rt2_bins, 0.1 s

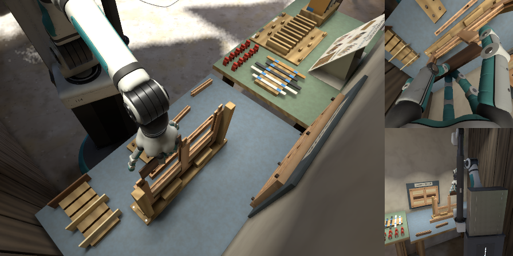R 563 141 339, -3 6 -100, 93 36 0, 3, tips 0 -10 147, 89 -29 145, 6 7 147, -6 7 147, -89 -29 145. Base. Camera 845 70 934, -46 27 -85, 44 89 5

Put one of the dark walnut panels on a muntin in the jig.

0 129 129 125 128 128 128 255 128 128 128 128 128 128 128 128 128 128 128 128 128 128 128 128 128 128
